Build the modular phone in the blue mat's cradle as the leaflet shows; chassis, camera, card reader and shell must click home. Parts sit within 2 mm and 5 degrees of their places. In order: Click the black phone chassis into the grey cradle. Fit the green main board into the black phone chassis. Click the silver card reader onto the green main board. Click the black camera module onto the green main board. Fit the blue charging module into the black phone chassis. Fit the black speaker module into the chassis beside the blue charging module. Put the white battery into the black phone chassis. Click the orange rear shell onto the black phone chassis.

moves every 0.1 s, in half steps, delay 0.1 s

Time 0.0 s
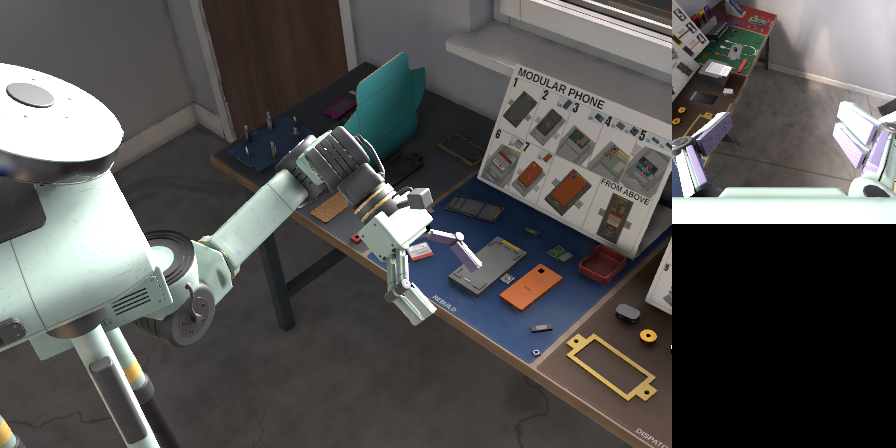C541 R507721455558559443440484422120e452741558

hold
B504501500
B516502500
B531505500
B545507500
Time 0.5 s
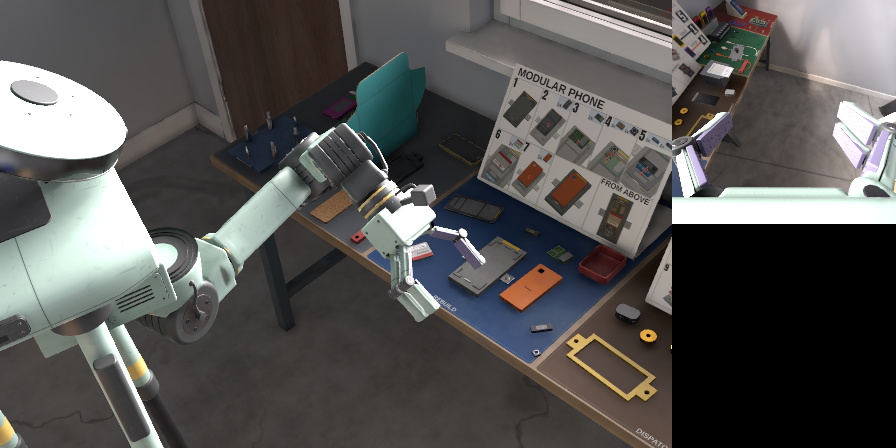C541 R512721459558559443440484422120e457741562

B554508500
B557509500
B555509500
B548507499
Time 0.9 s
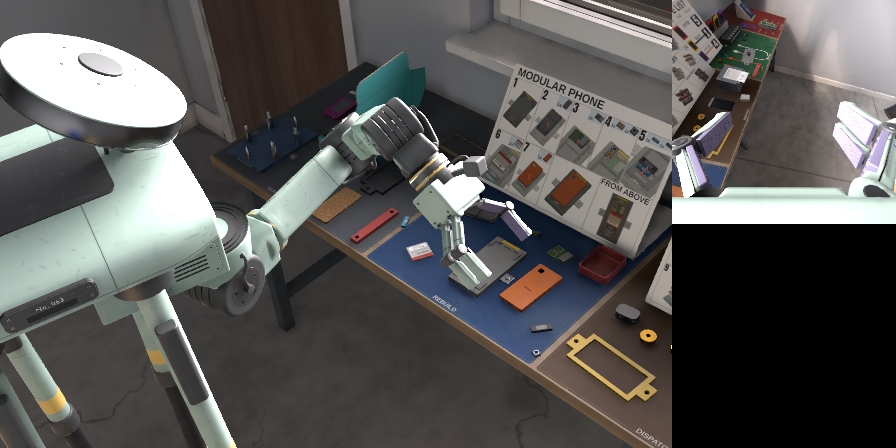C541 R530721471557559443440484422120e472741573

B537505499
B522503500
hold
hold
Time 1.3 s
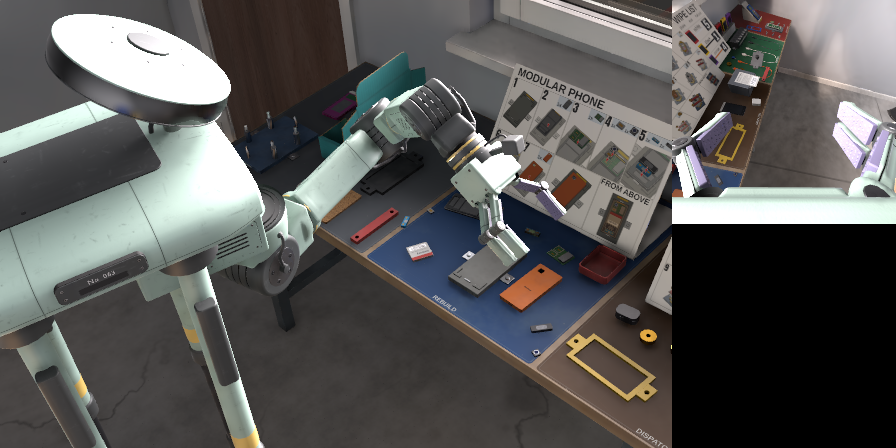C541 R542722480557559443439483422120e486741582

hold
hold
hold
hold
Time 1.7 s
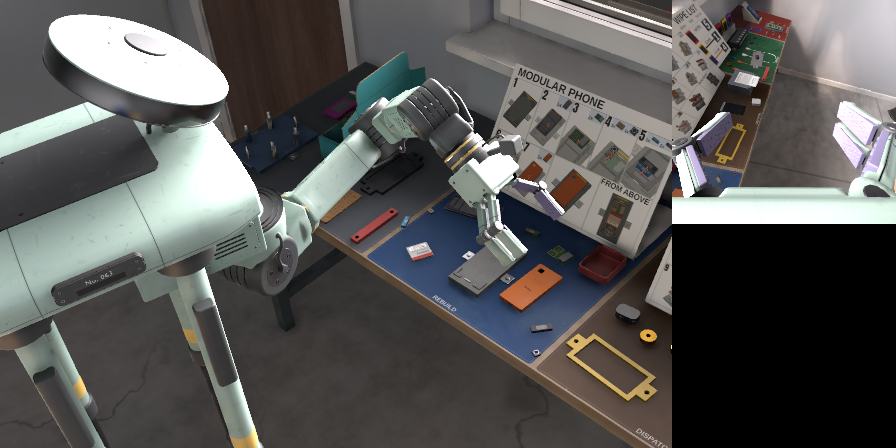C541 R541721479557559443439484422120e486741582

hold
R499500512500500500460
R498502528500500500460
R496506553503500502460
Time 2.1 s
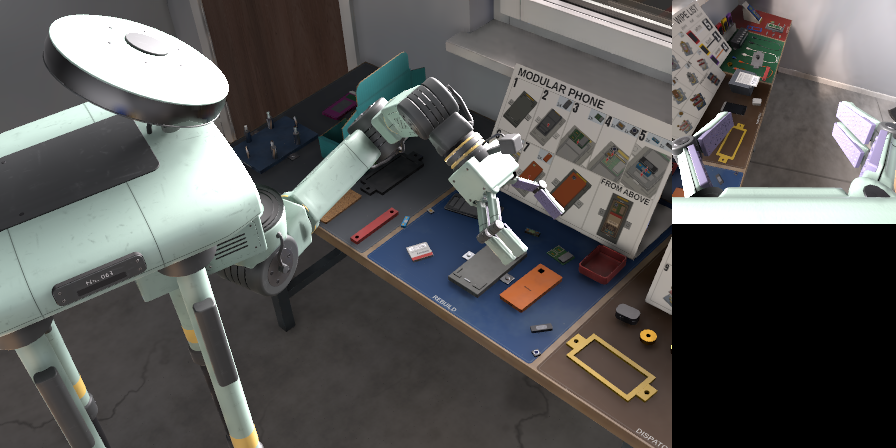C541 R541721481557559443439484422116e485742583

R496510574509498504460
R495516590518496509464
R495522602529494514500
R494528607535492516500e460472521
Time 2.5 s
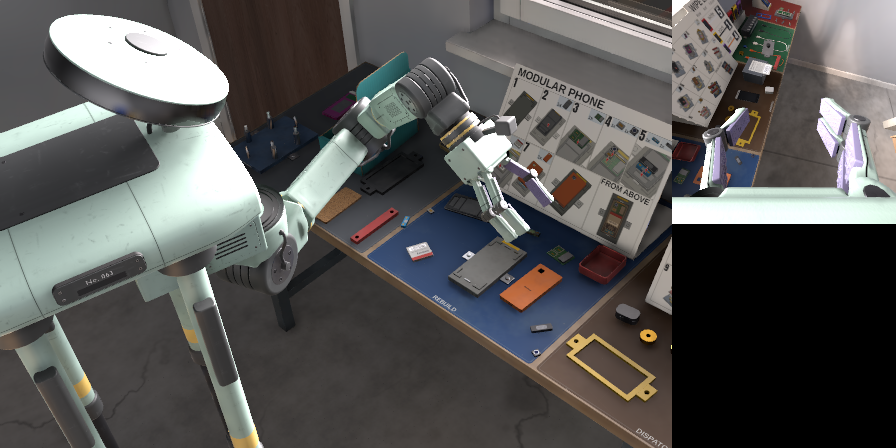C541 R540724498556567450442489420082e478744588

R493534601536492514500e465478517
R493538601537492513500
R495540602539490514500e446458520
R494542599539490514500e432442520
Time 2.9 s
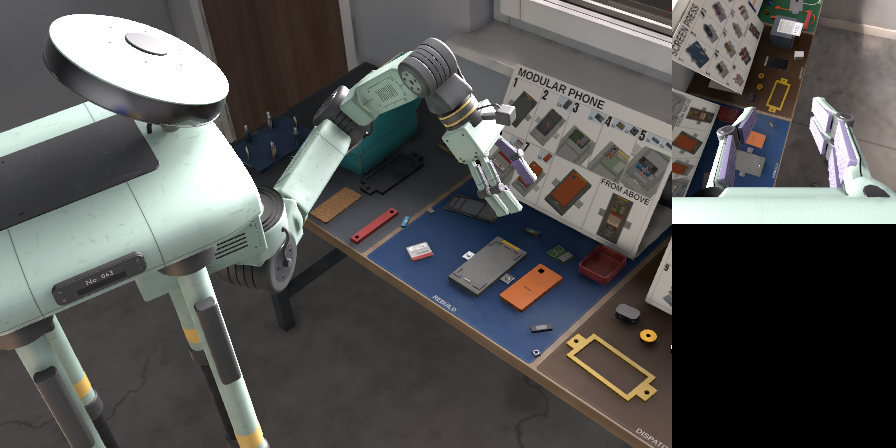C541 R539732520550582473446505416069e469740593

R493544601541490515500e424428514
R493546601542490513500e438440507
R494548599542490513500e455458503
R494550597532492509500e445466504
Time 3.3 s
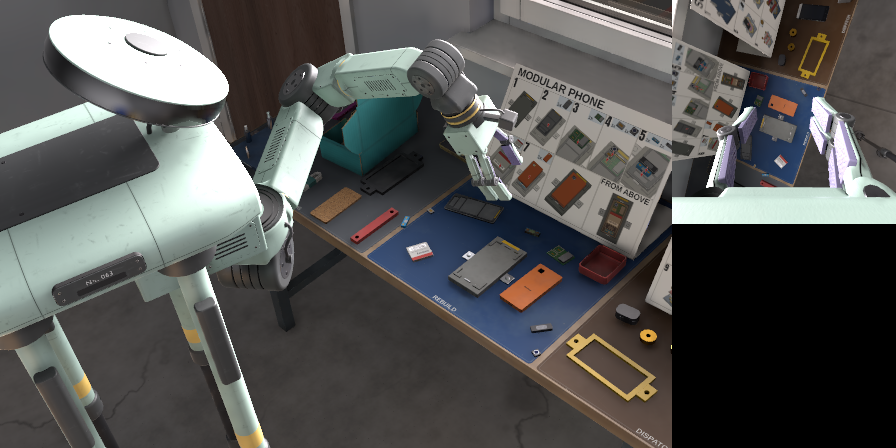C541 R537741542543590502451525417069e454727596

R495550595522494507500e440488511
R493552594514496504500e447516515
R495556590511498502500
R495556588508498503500
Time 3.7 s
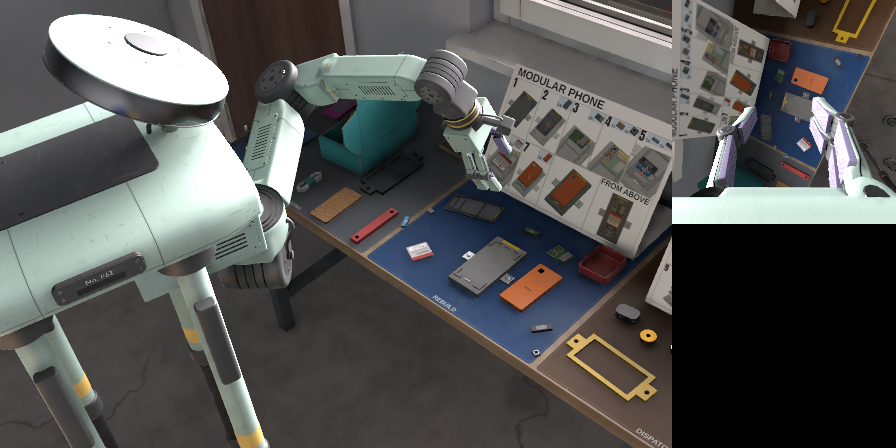C541 R536753562538591518453535419069e443725598

R494558589508498503500
R495560588508498503500
R496560586508498503500
R495562583505498503500
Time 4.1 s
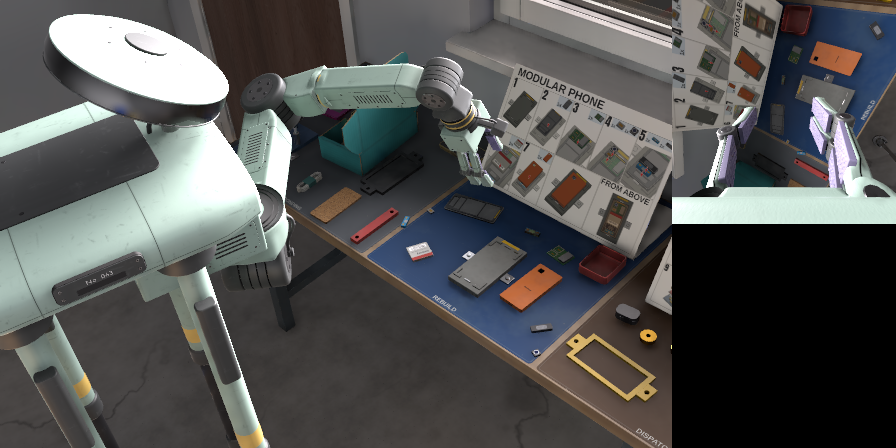C541 R535766581535591523453539421069e434733601

R494566585503498507500
R495568580498498513500
R493570579493498517500
R495570573488500518500
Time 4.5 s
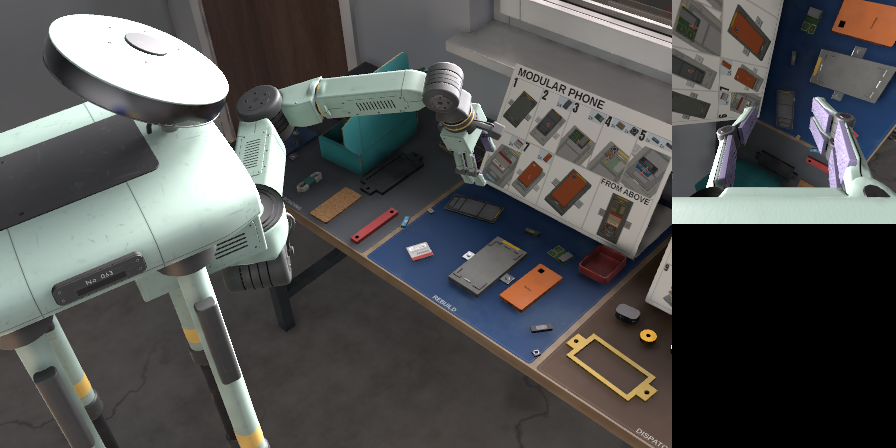C541 R534780599528593523451535420069e430740602

R494572570487500520500
R495578569486500522500e533534500
R496582564483500522500
R494586556478500522500
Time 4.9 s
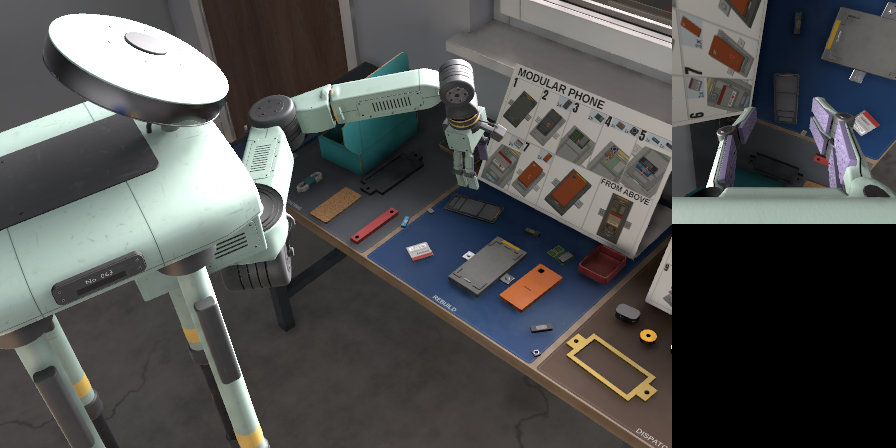C541 R533799616511599511446515417069e437748602

R495584544480500520500
R497576529486500514500
R499562516
R500540507
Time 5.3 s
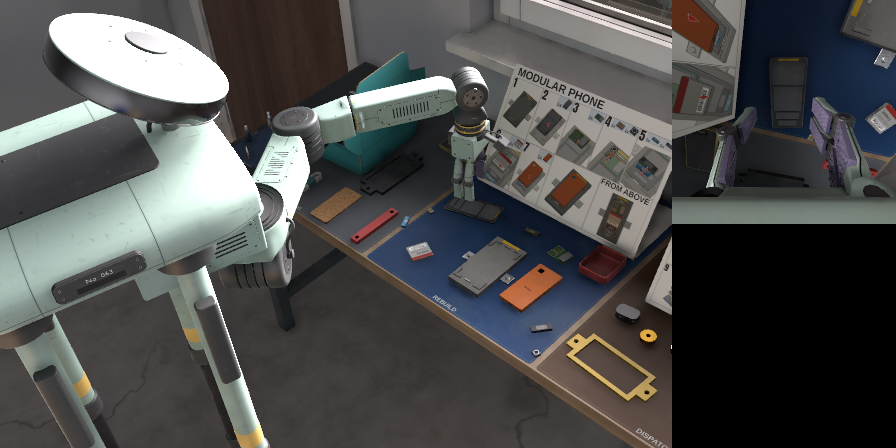C541 R532814623500600499445499416069e444754601

R501524503
R500510500
R500504500
hold
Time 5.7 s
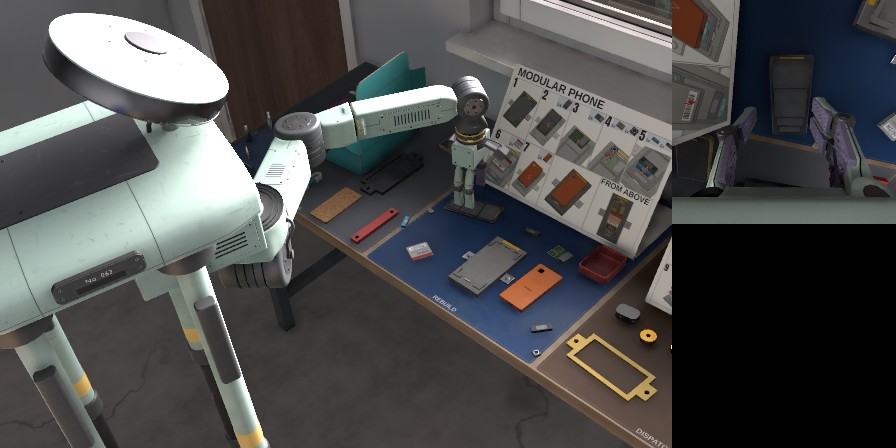C541 R532819624500600500445500416069e444756601

hold
R500506493
R502516487499500502500
R500526486
R502530487
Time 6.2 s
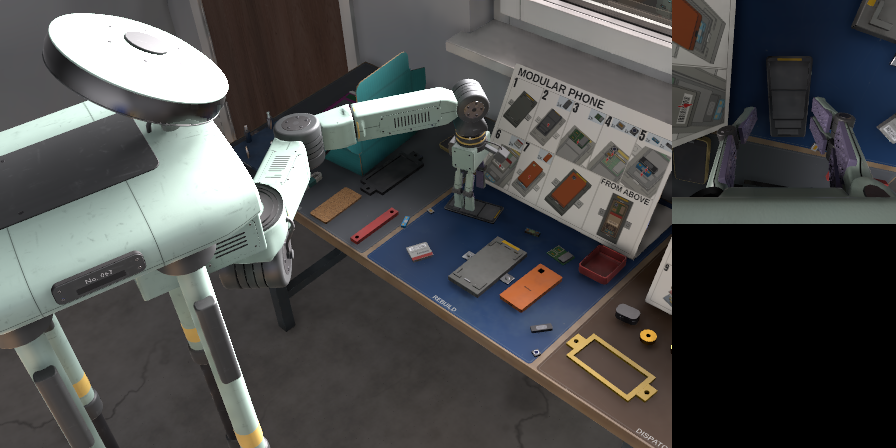C541 R532820623500600500445500416069e444757601

R500524493
R499518497
R500512500
hold
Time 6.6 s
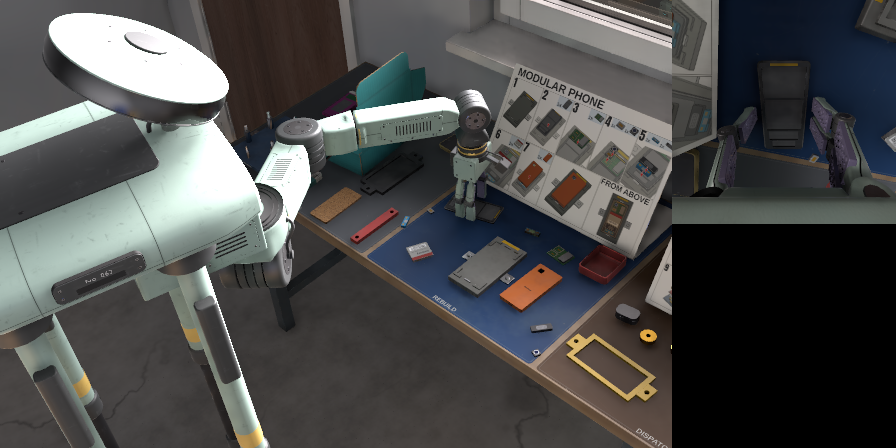C541 R532825621500600500445499416069e444760601

hold
R500500500500500500480
hold
hold
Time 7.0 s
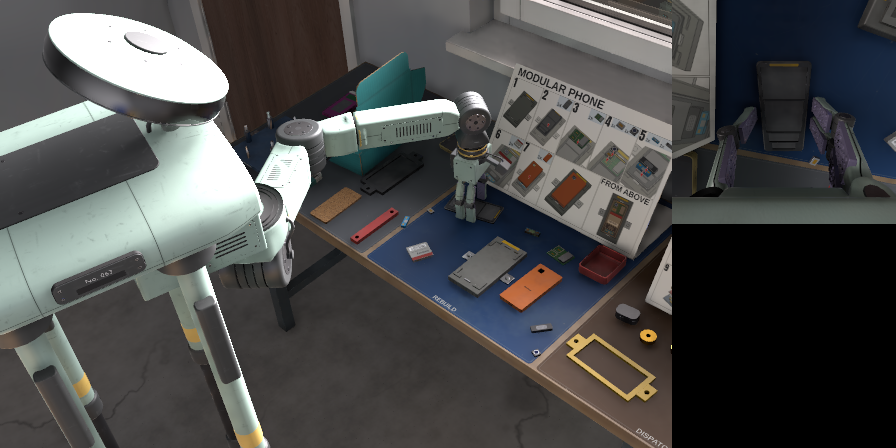C541 R532826621500600499445499416067e445760601

hold
hold
hold
hold
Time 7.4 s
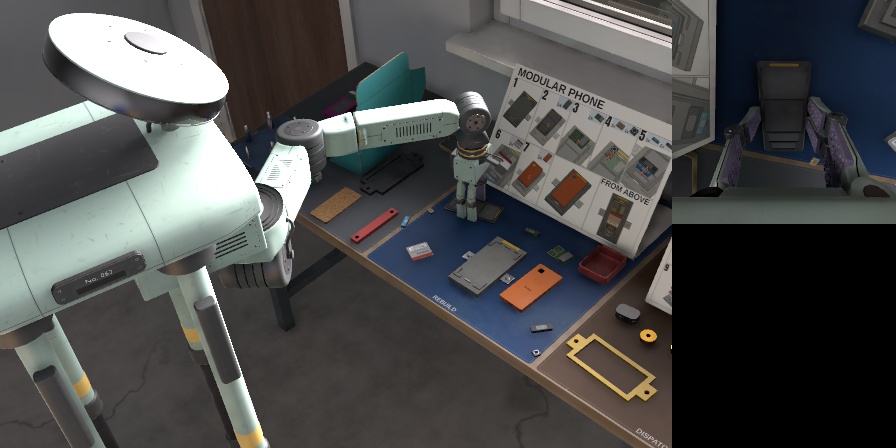C541 R532826621500600499445499416058e445760601

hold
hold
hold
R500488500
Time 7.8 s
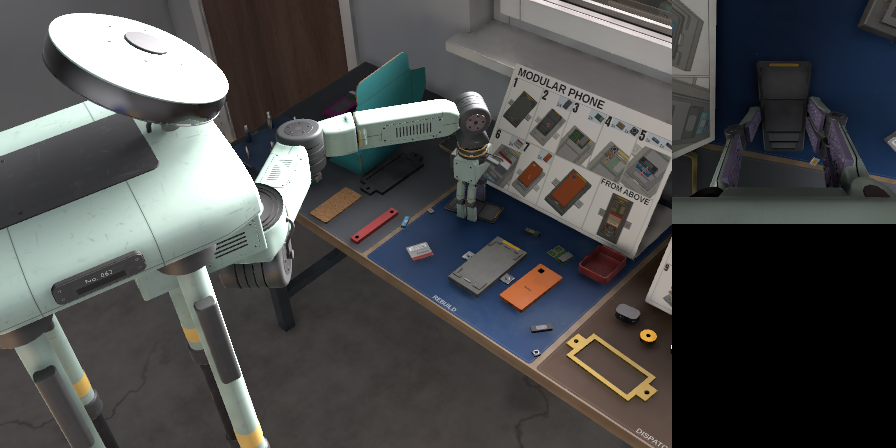C541 R532826621500600499445499416058e445760601

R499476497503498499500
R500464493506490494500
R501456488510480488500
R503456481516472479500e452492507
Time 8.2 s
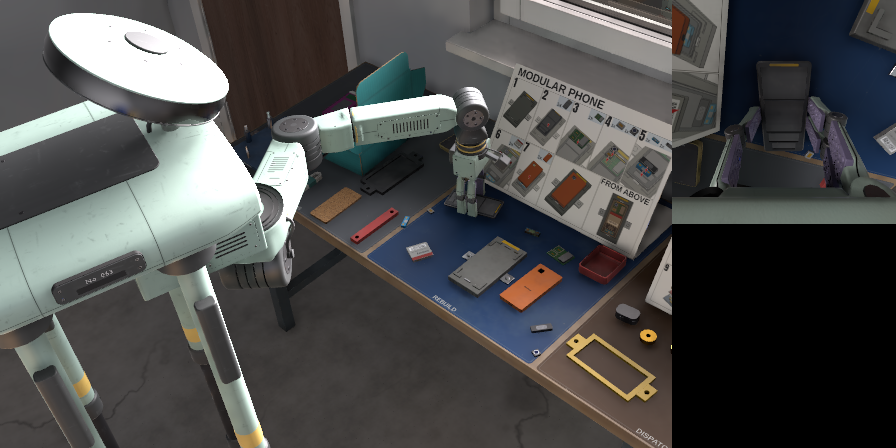C541 R532819619504600504452506412058e441757601

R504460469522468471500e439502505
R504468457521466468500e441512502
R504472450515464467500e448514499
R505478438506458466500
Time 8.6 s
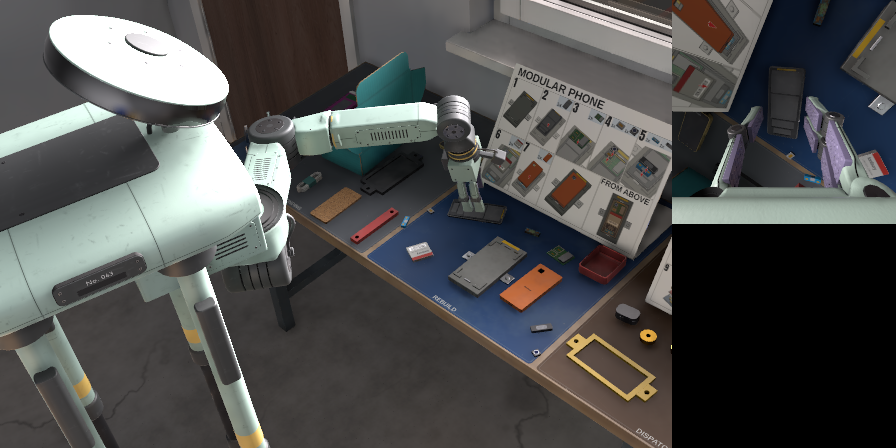C541 R533812612521596520475525406050e431758602

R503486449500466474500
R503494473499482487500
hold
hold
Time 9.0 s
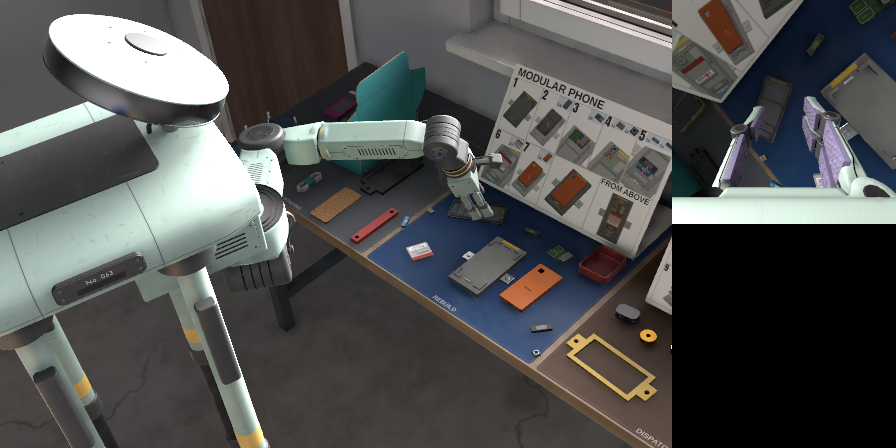C541 R533810604531591527498529404049e426761602

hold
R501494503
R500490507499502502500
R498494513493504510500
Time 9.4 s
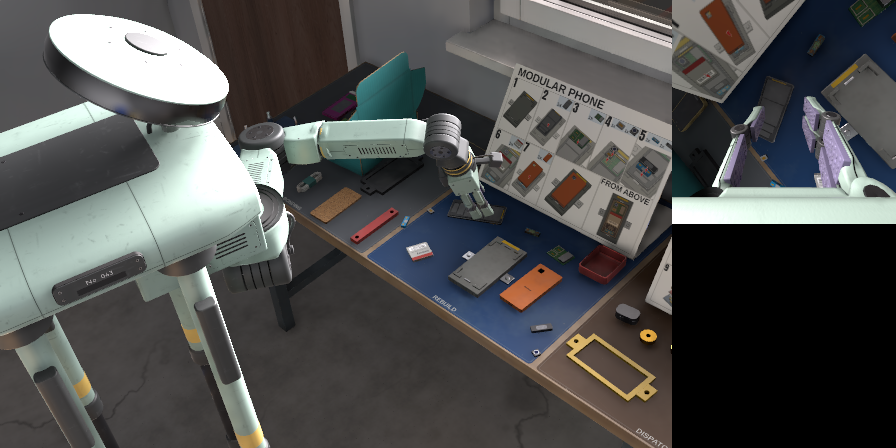C541 R534809604531591527498529404049e426761602

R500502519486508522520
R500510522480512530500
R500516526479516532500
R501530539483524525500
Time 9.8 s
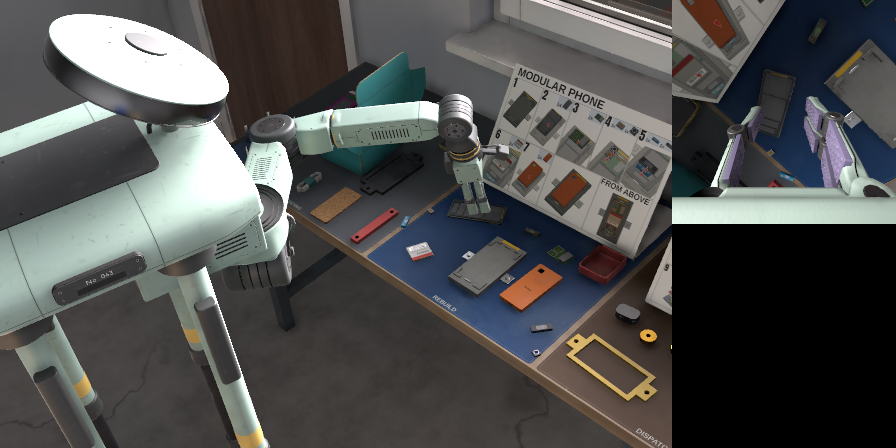C541 R533810609516598514487517402058e432757602

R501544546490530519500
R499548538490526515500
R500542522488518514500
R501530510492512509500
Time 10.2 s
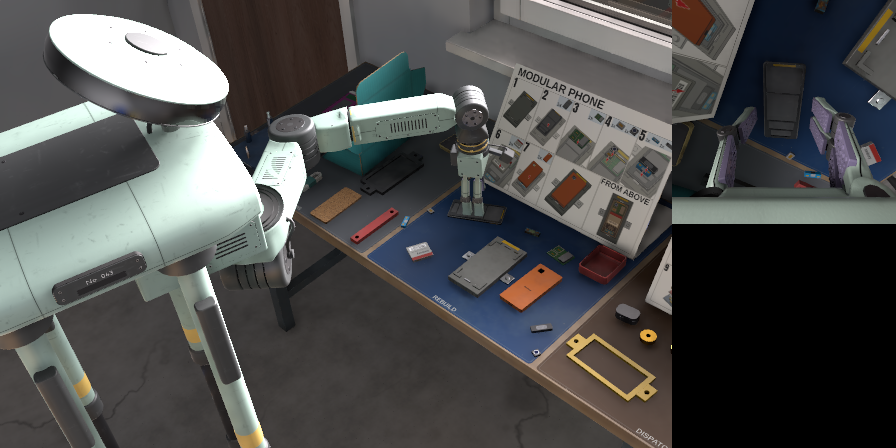C541 R533820617502600501466502406069e443758601

R499520504
R499510502
R500504500500500500500
R500502500
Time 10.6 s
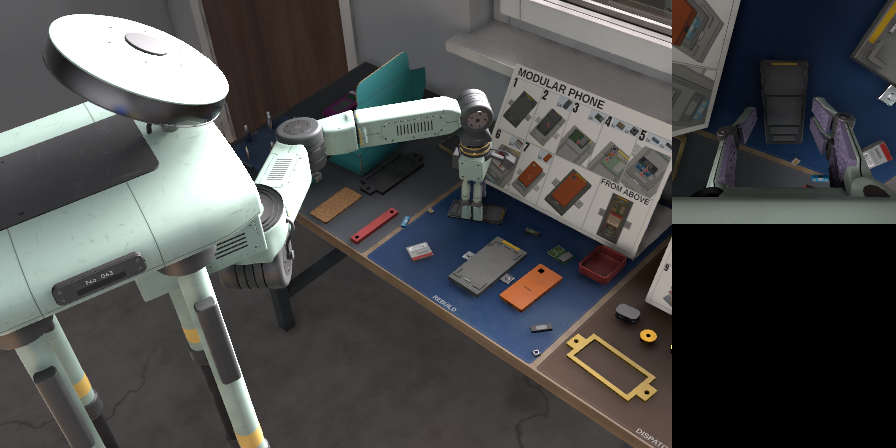C541 R533822618500600500464500407069e445759601

hold
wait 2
R500506500
R500514500
R500516500502500501500
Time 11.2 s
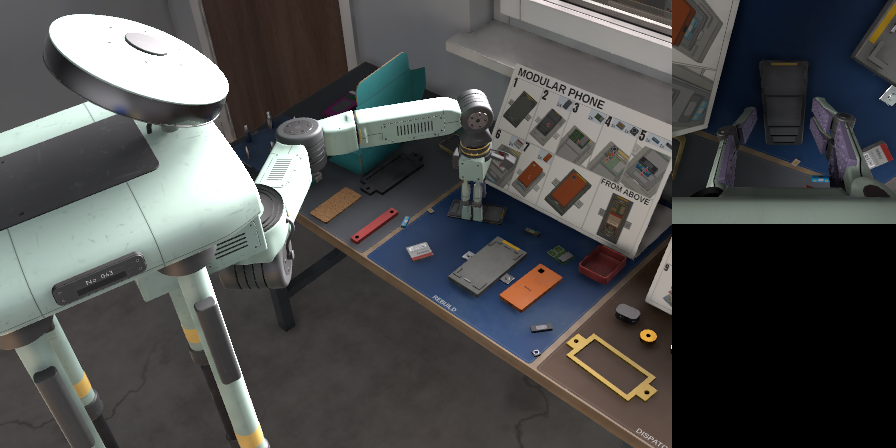C541 R533823618500600500463500407069e445760601

R500514500
R501508498
R500504500
hold
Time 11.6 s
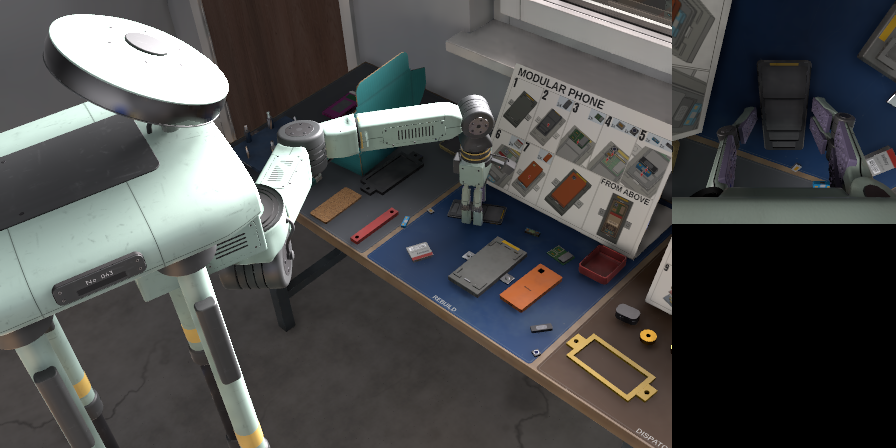C541 R533826618500600500463500407069e445761600

R500500500500500500480
hold
hold
hold
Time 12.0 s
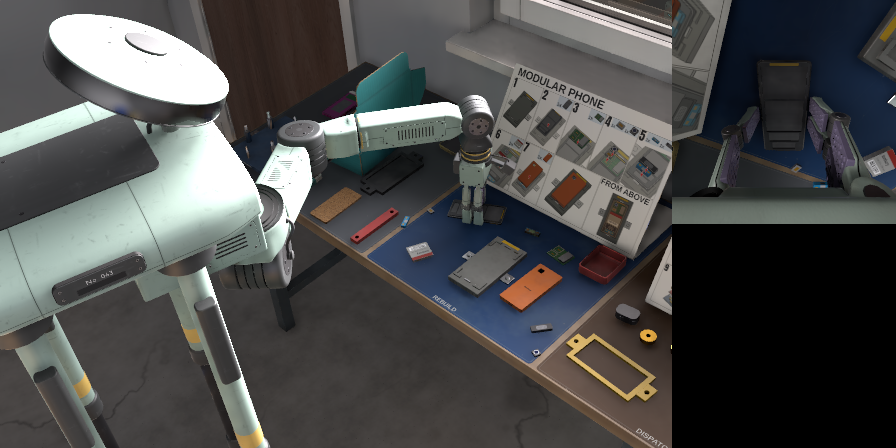C541 R533826618500600500463500407059e445761600

hold
hold
hold
hold
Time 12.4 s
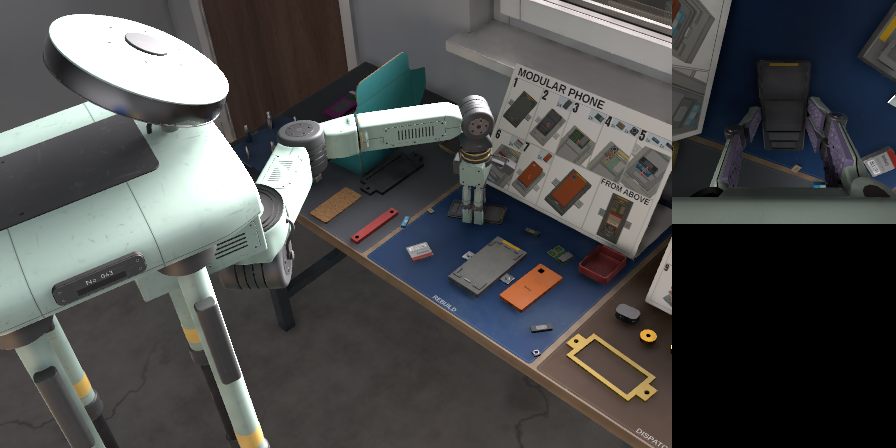C541 R533826618500600500463500407058e445761600

hold
hold
R500490500
R500476500501498498500
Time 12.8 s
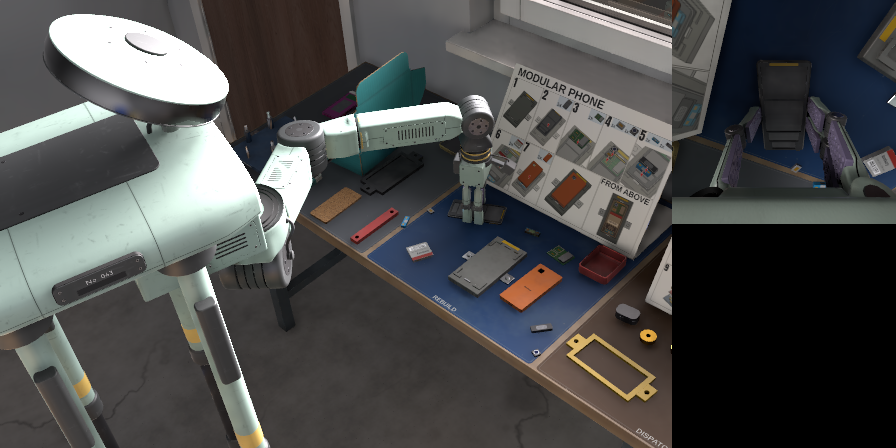C541 R533826617500600500463500407057e445761600

R500462493506490492500
R500454486512482486500
R502454475518474476500e448496506
R503460463522468471500
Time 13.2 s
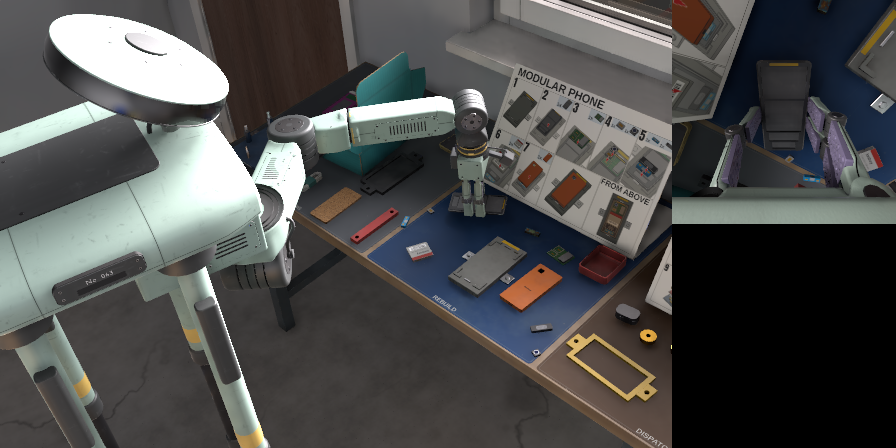C541 R534817615507599507473509404057e441758601

R503468452518466466500
R504472443514464464500
R503480427501456469500
R502486410487450477500
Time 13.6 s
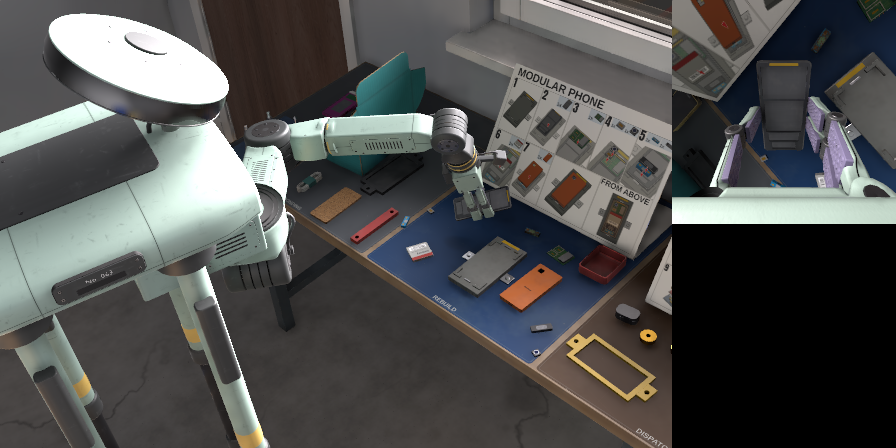C541 R534811604528593524504524403057e429760602

R500494409477450487500
R499504411472450496500
R499512422469454511500
R499518437468460522500e562518493
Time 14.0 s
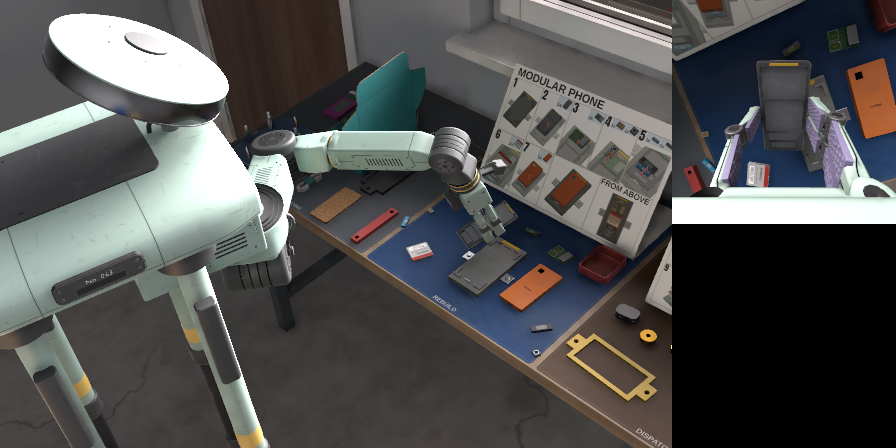C541 R534810585527595519540507409057e431766601

R498522448471464526500e567516489
R497526457474468528500e558498493
R498528470482474524500e543480497
R499528483490482515500e526488498
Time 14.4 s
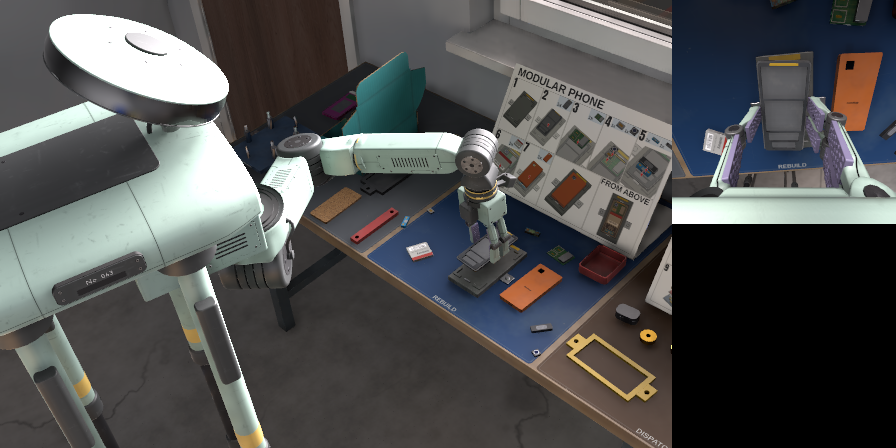C541 R534815575504600503562500421057e444768599

R500526493496490507500
R501520498
R500510500
R500504500
